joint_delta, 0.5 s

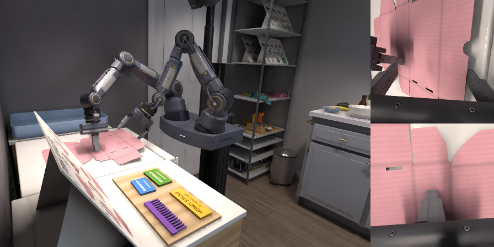R joints -2 61 11 71 -20 49 -67, 591 -55 867, 3 26 -96, 100 -4 2, 0. L joints -70 55 -34 124 18 -17 -70, 426 -57 914, 62 -22 -75, -75 9 -65, 110. Torso joints 545. Base. Camera 906 921 1271, -63 -73 -27, -77 64 5

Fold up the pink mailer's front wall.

R501506499499501503501500 L269685358492735507541500 B500500500
